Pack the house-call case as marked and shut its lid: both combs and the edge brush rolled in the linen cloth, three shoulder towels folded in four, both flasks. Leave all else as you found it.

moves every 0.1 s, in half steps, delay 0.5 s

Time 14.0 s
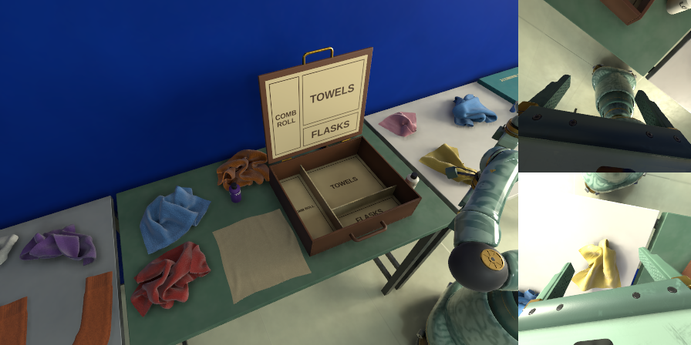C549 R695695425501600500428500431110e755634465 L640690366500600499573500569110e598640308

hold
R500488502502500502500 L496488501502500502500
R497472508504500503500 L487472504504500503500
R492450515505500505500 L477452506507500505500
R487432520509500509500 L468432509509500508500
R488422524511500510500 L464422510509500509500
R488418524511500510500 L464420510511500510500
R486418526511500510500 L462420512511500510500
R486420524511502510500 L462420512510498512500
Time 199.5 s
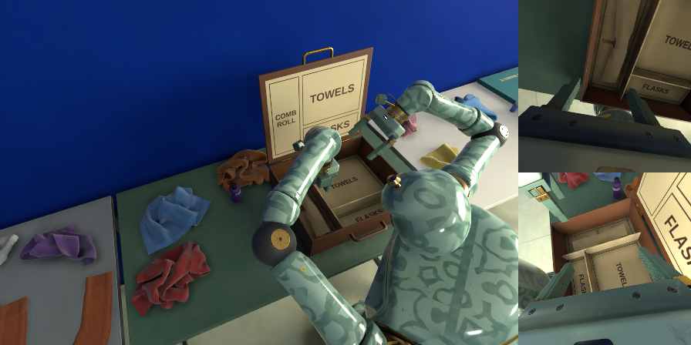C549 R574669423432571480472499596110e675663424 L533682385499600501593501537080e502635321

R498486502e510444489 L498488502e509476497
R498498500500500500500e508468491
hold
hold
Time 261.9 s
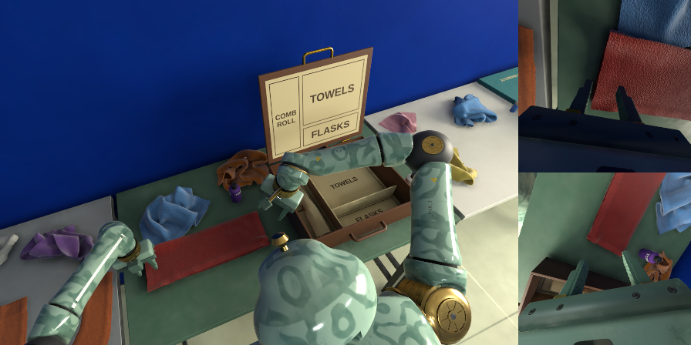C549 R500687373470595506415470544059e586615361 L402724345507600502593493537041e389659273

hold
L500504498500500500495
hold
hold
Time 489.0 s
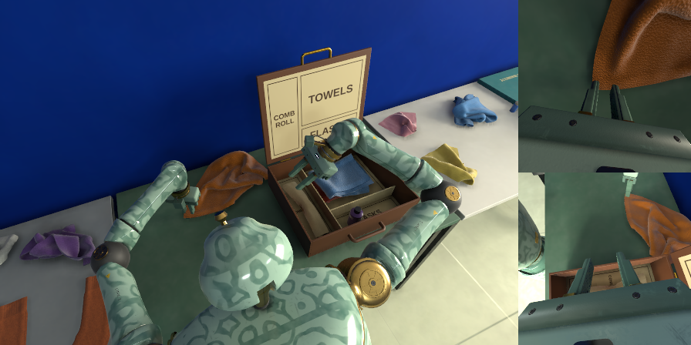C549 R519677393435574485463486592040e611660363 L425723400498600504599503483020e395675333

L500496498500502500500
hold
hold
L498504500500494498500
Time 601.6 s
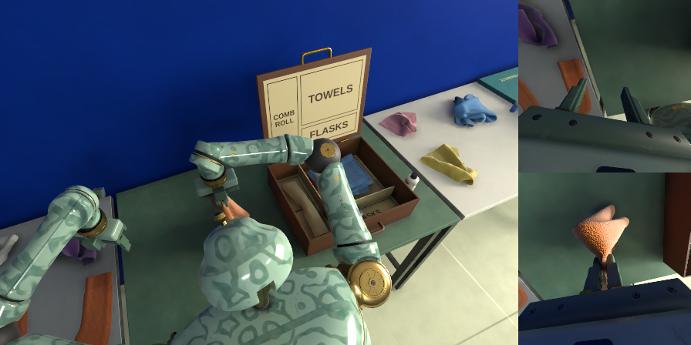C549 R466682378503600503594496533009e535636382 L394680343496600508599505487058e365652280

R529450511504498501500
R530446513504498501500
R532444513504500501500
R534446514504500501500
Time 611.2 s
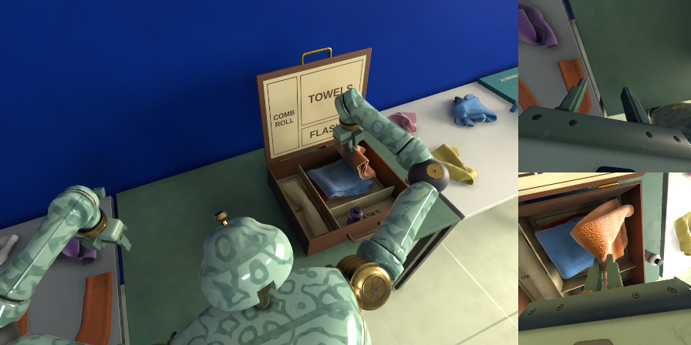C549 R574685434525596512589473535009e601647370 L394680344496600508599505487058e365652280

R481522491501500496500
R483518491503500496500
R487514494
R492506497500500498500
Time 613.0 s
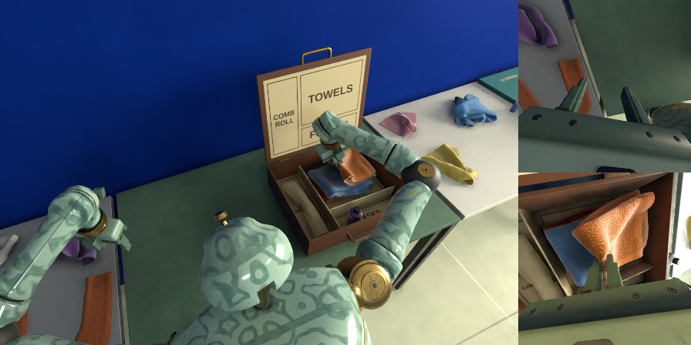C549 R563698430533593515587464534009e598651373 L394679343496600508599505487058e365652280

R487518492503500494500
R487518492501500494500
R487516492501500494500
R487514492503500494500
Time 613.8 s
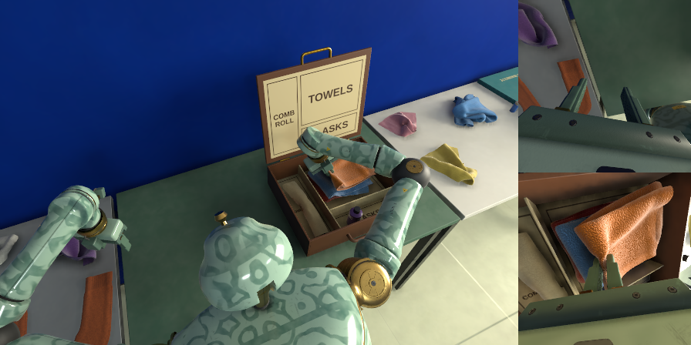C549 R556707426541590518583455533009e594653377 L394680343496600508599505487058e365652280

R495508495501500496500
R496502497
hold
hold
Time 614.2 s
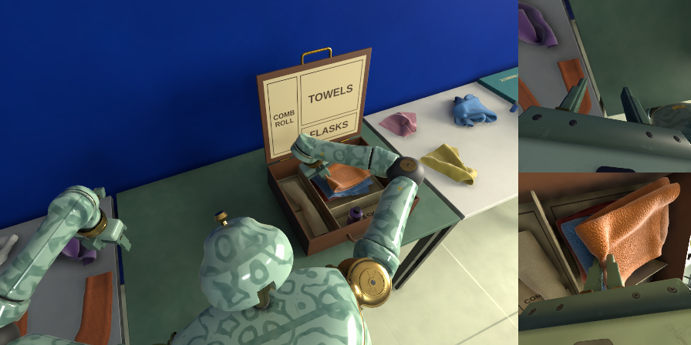C549 R553710425544588519582452532009e591653379 L394680343496600508599505487058e365652280

R500498498500500500517
hold
hold
hold
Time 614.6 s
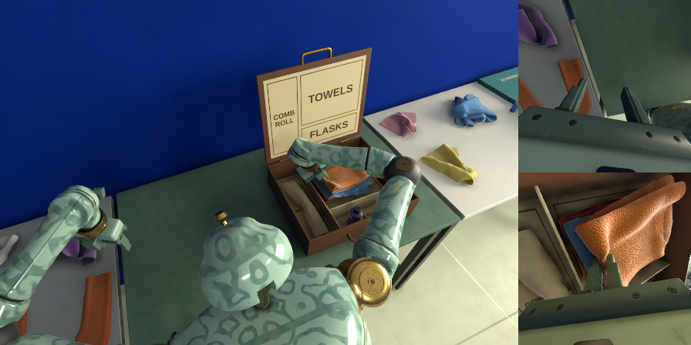C549 R552712424546587520581450532009e590654380 L394680344496600508599505487058e365652280

hold
hold
hold
hold
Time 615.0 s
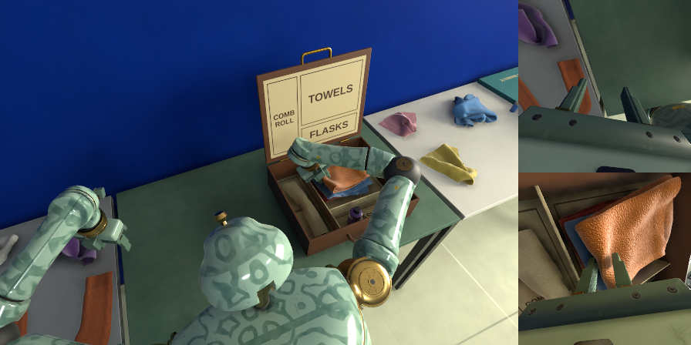C549 R552712424546587520581450532026e590654380 L394680343496600508599505487058e365652280

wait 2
R494500497
R489498494500500502500
R485494492
R483492491499500504500
R485490494
R489486494499500504500
R494480497497500508500
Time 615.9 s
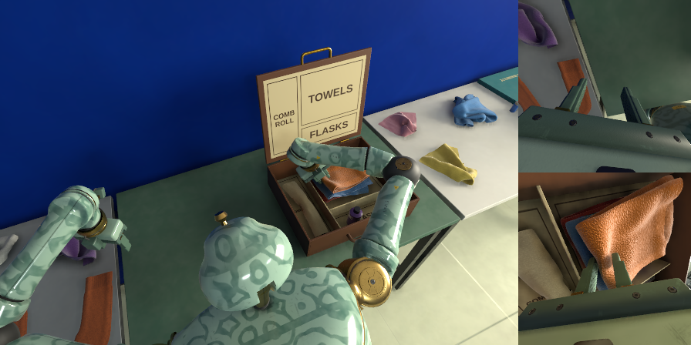C549 R551712424546587520581450532026e589654380 L394679343496600508599505487058e365652280

R498476498496500512503
R502468498496500514500
R507460497496498515503
R509454497496498515500
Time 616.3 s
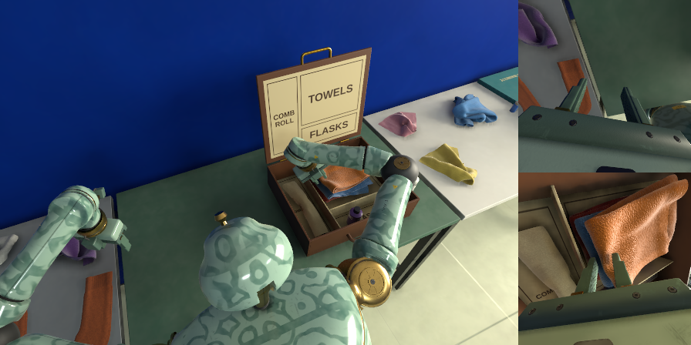C549 R548711423544588519582452532026e588653381 L394680343496600508599505487058e365652280

R511454498496500515505
R510454500498500514500
R514458500498500514506
R518460503496500514500
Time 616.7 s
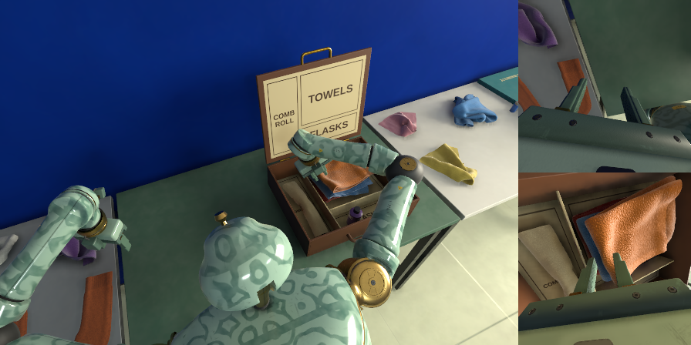C549 R547705422536592517586460533030e590652379 L394680344496600508599505487058e365652280

R522460503496500512505
R524460504498498512500
R528460504498498512506
R534460505498500514500
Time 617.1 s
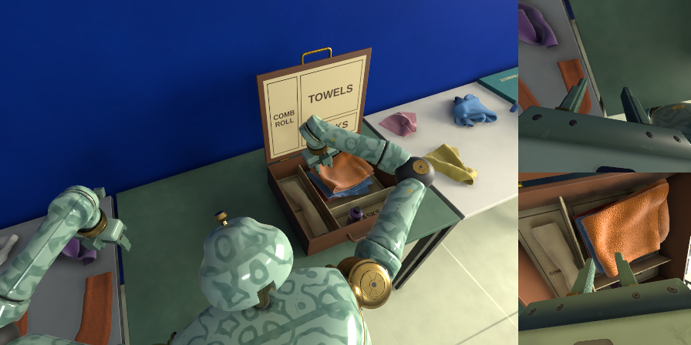C549 R549695422525596515589471535041e595650375 L394680343496600508599505487058e365652280

R536462506498500514505
R540462506498500512500
R541462509498500512503
R535468508498500510500
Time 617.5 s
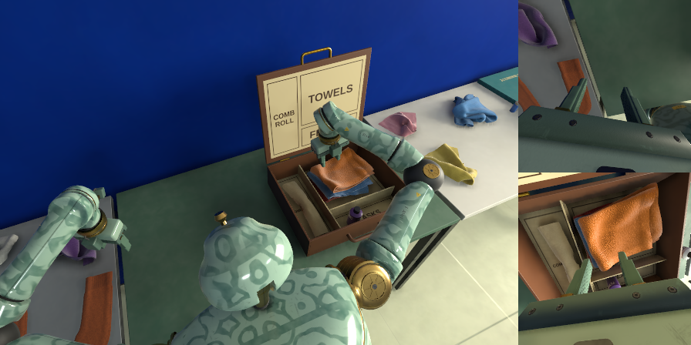C549 R554687423516598513591481536052e599649372 L394680343496600508599505487058e365652280

R526478504499500506500
R512488502
R504494501
hold
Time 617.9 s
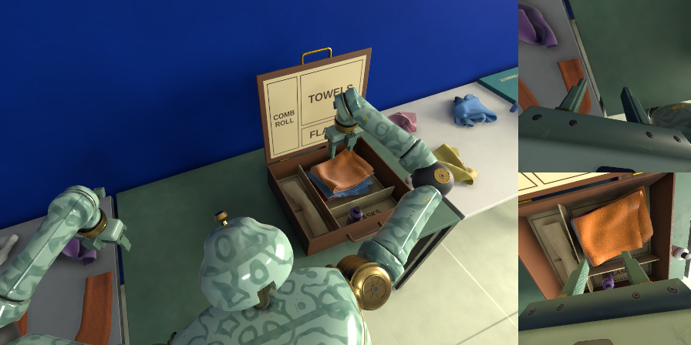C549 R562678425506599511593490536060e603648368 L394680343496600508599505487058e365652280

hold
R508516499500500500497
R516534499498500500492
R525552498496500497500
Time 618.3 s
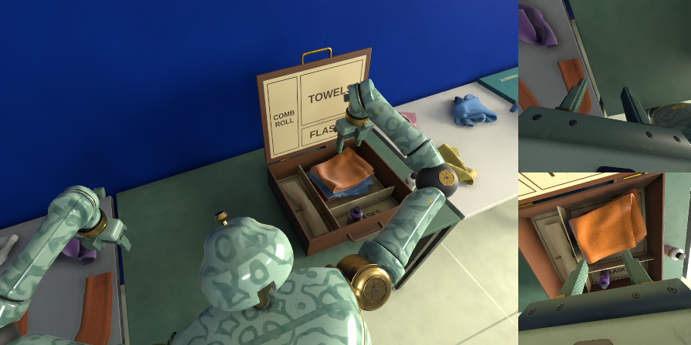C549 R566674426502599510593495537060e605647366 L394680343496600508599505487058e365652280

R531564499496500497495
R533566499496500497500
R531562499496500497494
R525556498496500497500
R521552497496500497495
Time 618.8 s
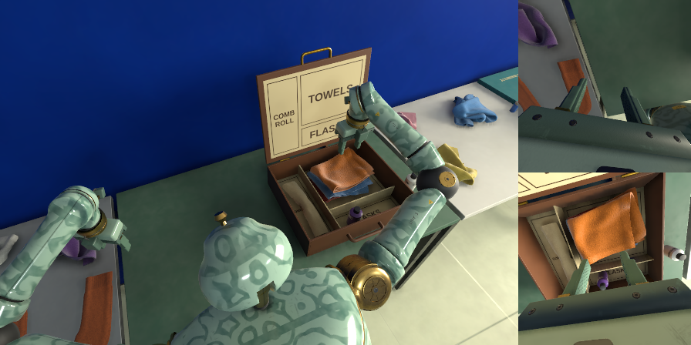C549 R568678426502600509593495537052e606649366 L394680343496600508599505487058e365652280

R516546499496500497500
R512540498496500497500
R507532497496500497500
R502528498
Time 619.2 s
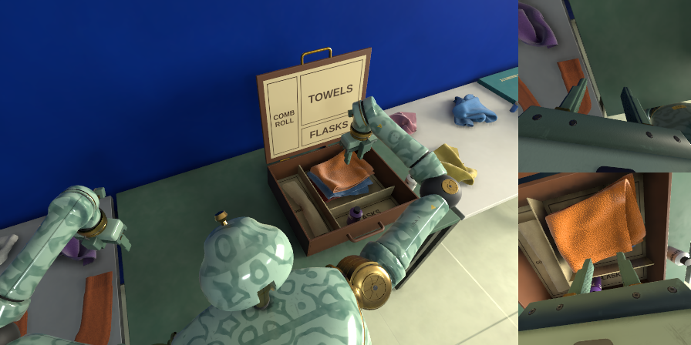C549 R575692426504600506593494537041e610656364 L394679343496600508599505487058e365652280

R500526498
R500522498
R500520500
R500518500
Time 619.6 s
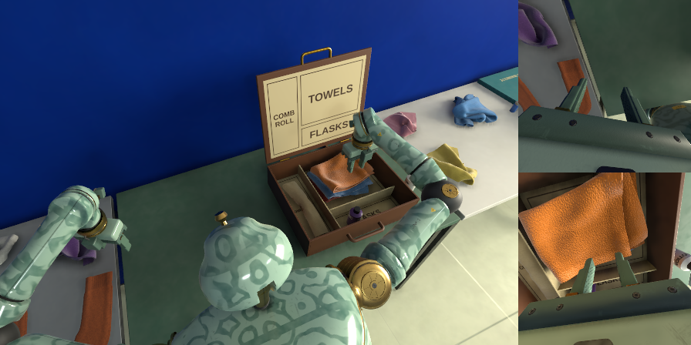C549 R578702426506600503593493537036e612660363 L394679343496600508599505487058e365652280

R500514500
R500510500
R500506498
R500502498
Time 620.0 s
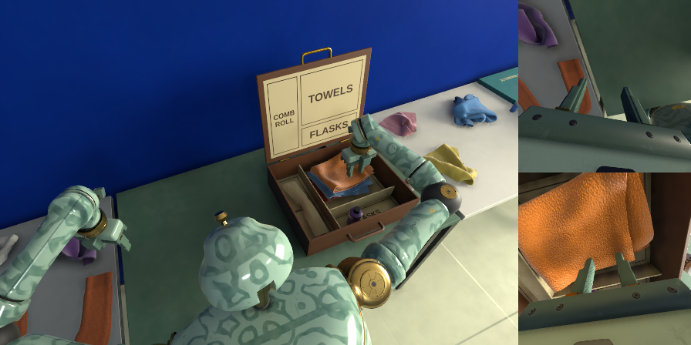C549 R579708425507600502593493537036e612662363 L394679343496600508599505487058e365652280

R500500500500500500497
hold
hold
R500498498
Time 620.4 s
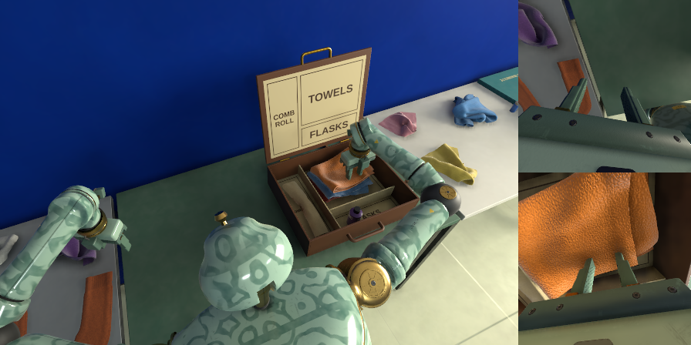C549 R579711426507600502593493537036e612663363 L394679343496600508599505487058e365652280

hold
hold
R502498500500500500503
R504500503
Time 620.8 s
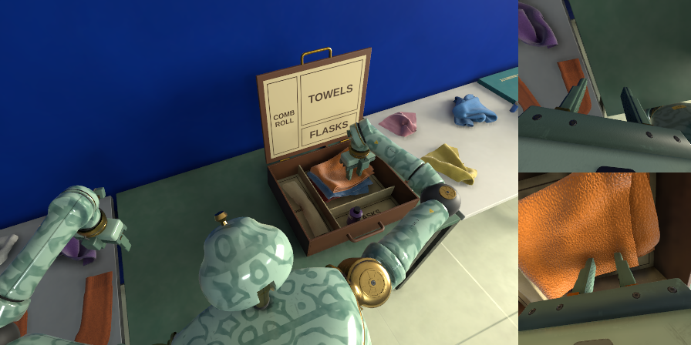C549 R578712426507600502593493537033e612663363 L394679343496600508599505487058e365652280

R506500503
R506500503500500500497
R507498505
R507498505
R507500505
R507500505
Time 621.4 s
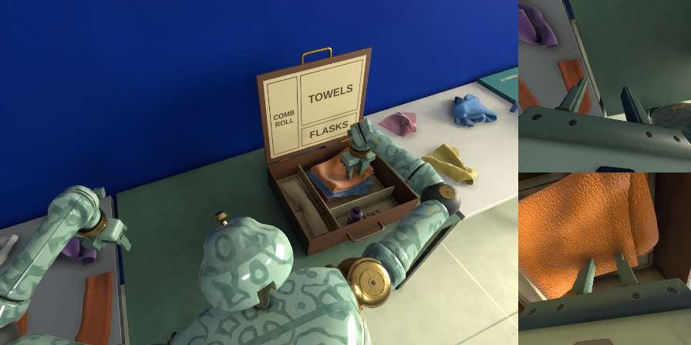C549 R579712426507600502593493537036e612663363 L394679343496600508599505487058e365652280

R506500503
R504498503502500500503
hold
R502498500500500500500
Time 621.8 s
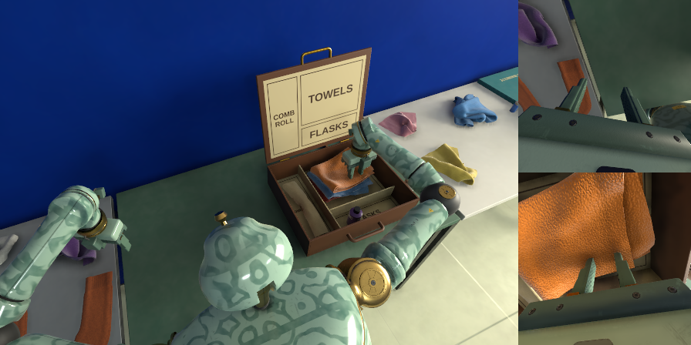C549 R580712427507600502593493537033e612663363 L394680343496600508599505487058e365652280

R500500498500500500497
hold
hold
hold
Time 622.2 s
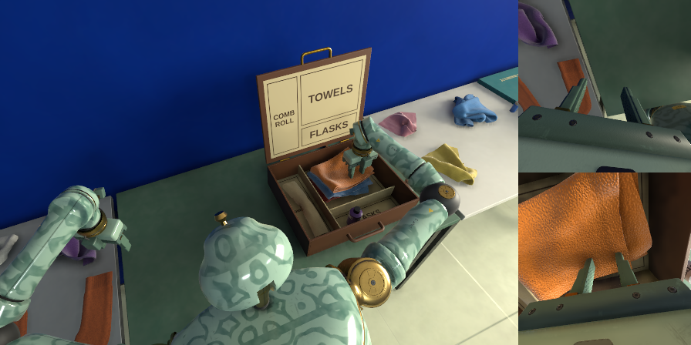C549 R581712428507600503593493537036e612663363 L394680343496600508599505487058e365652280

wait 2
R500502500500500500503
R500504500
R500506498
R500504498500500500497
hold
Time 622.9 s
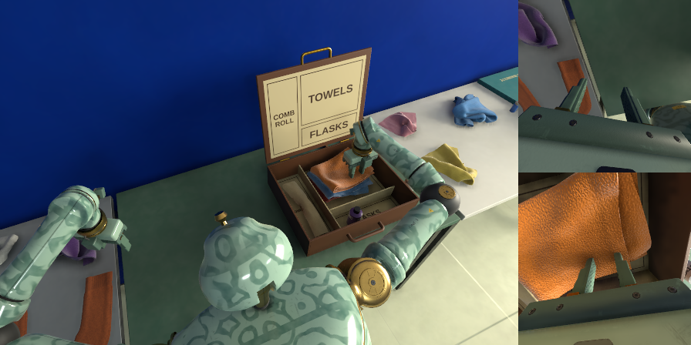C549 R581712428507600503593493537033e612663363 L394680343496600508599505487058e365652280

R500502500
hold
hold
hold
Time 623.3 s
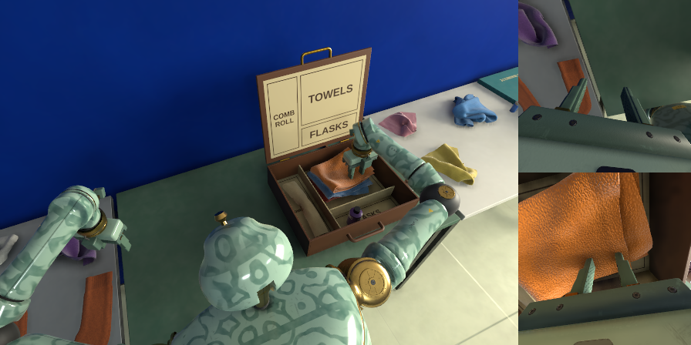C549 R581713428507600503593493537036e612663363 L394680343496600508599505487058e365652280

R500498498500500500503
hold
hold
R500500500500500500497
hold
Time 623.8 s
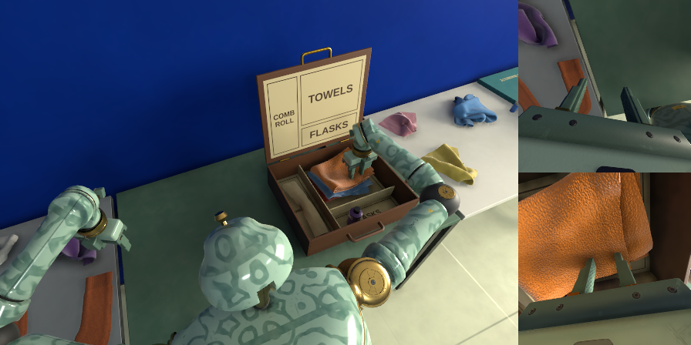C549 R581714428507600503593493537033e612664363 L394679343496600508599505487058e365652280

R502500500
R504498501
R506498503
R505500505
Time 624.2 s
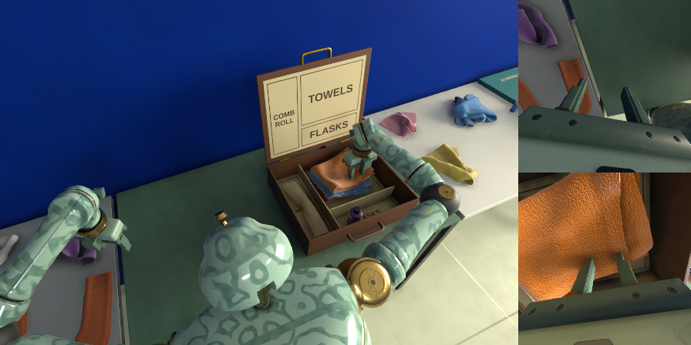C549 R581714428507600503593493537035e612663363 L394680343496600508599505487058e365652280

R505500505500500500503
R506500503
R508500503
R508500503500500500497
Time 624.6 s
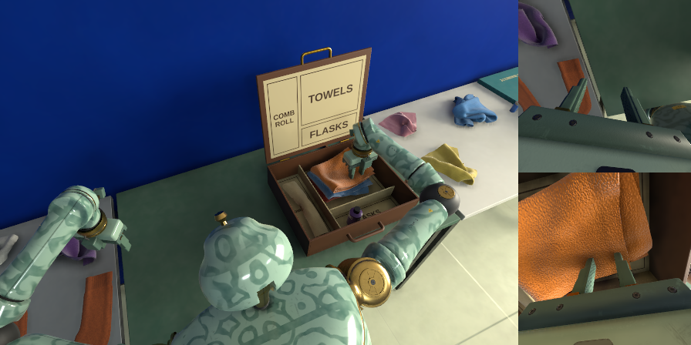C549 R582714428507600502593493537033e612663363 L394679343496600508599505487058e365652280

R506498503
R504498503
hold
hold
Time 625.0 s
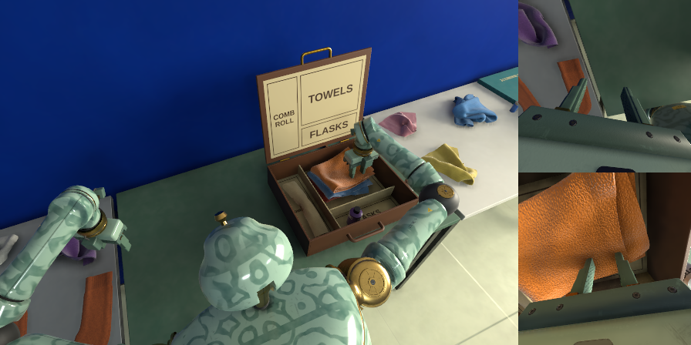C549 R583714429507600502593493537036e612663364 L394680343496600508599505487058e365652280

hold
hold
R502500500500500500503
R504500503
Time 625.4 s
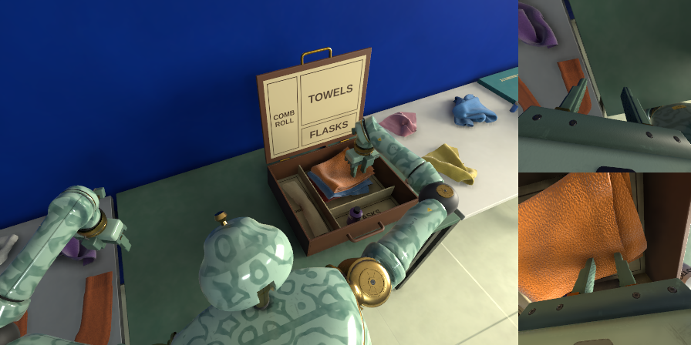C549 R584714430507600502593493537033e611663364 L394680343496600508599505487058e365652280

R506500503500500500497
R508500503
R508500503
R508498503
R506498503
R506500503
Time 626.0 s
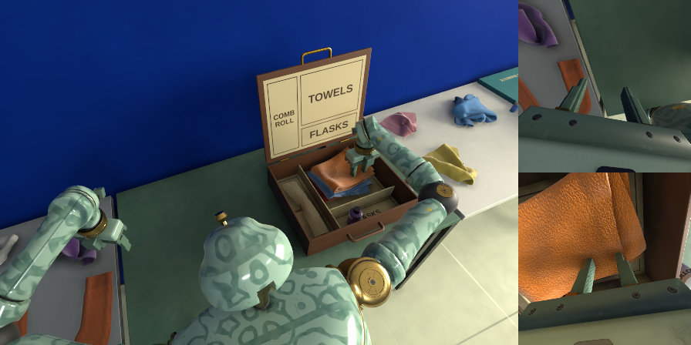C549 R584714431507600502593493537036e611663364 L394679343496600508599505487058e365652280

R508500503
R508500503502500500503
R508500503
R508500503
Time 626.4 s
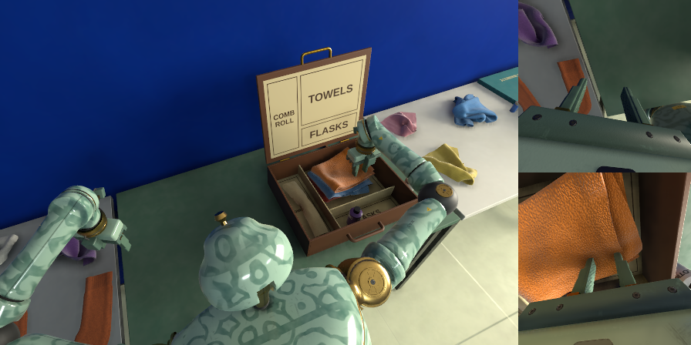C549 R586714431507600502593493537033e611663364 L394680343496600508599505487058e365652280

R506498503500500500497
R504498503
hold
hold
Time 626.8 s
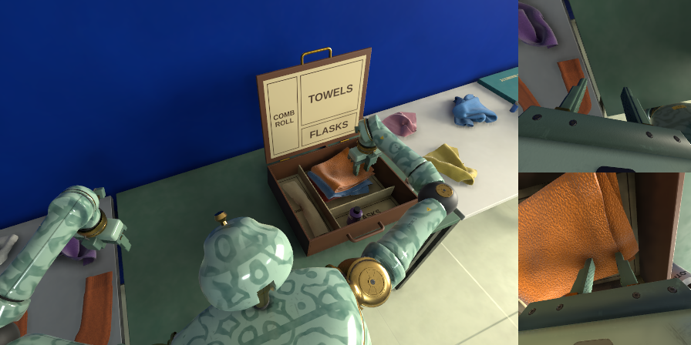C549 R587714432506600503593493537036e611663364 L394680343496600508599505487058e365652280

hold
hold
R500500498500500500503
hold
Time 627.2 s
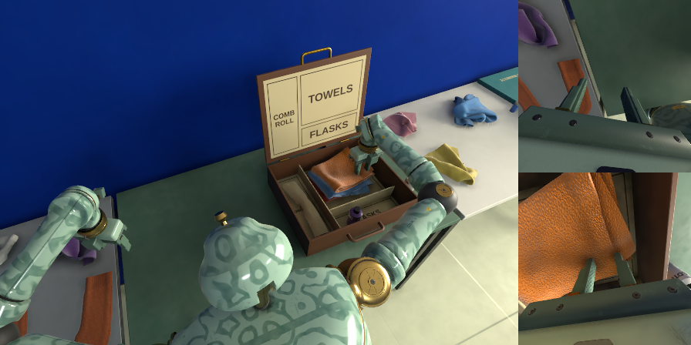C549 R588714433506600503593493537033e611663364 L394680343496600508599505487058e365652280

hold
R502500500500500500497
hold
R500498500
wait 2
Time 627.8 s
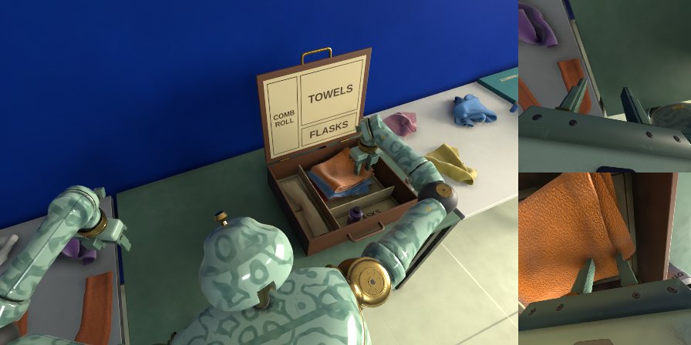C549 R588714433506600503593493537036e611663364 L394679343496600508599505487058e365652280

R500500498
R500498498500500500503
R500494498
R500488500500500500497
R500482500
R500478498
R500472498
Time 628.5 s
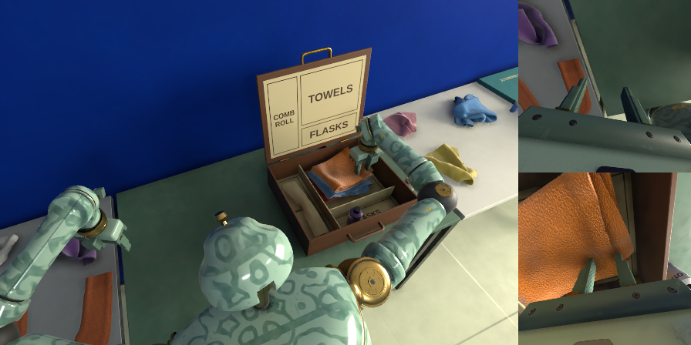C549 R588714433506600503593493537033e611663364 L394680343496600508599505487058e365652280

R500470498500500500504
R500468500502500500500
R502464500504500501508
R506460499508500503500
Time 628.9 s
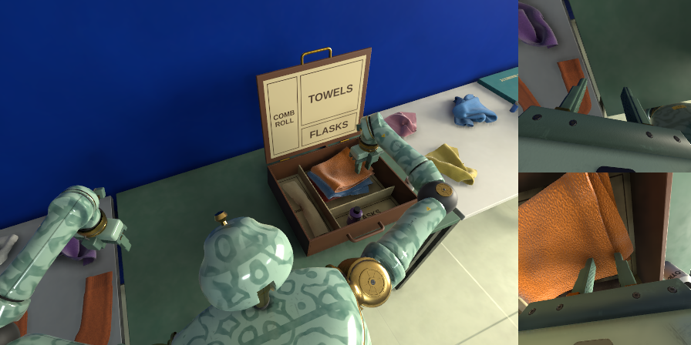C549 R588712433506600502593493537033e611663364 L394680343496600508599505487058e365652280

R512458500509500506509
R516454499511500506500
R520450499511500506509
R525444498511500506500
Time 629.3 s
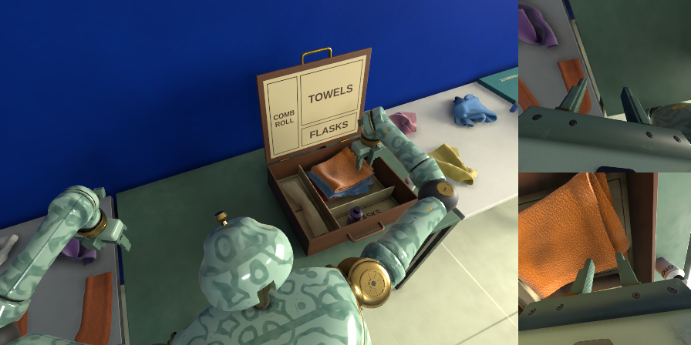C549 R588706433506600503593493537037e610661364 L394680343496600508599505487058e365652280

R525448498509500506505
R522458500508500503500
R514472498506500503500
R506486499
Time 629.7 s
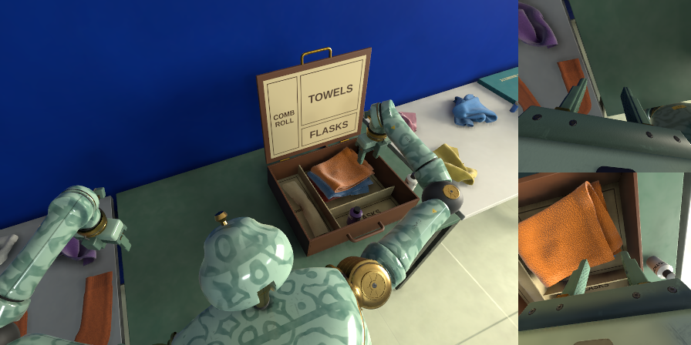C549 R590696433503599510593494537054e612660362 L394679343496600508599505487058e365652280

hold
hold
hold
R519500495498500500500
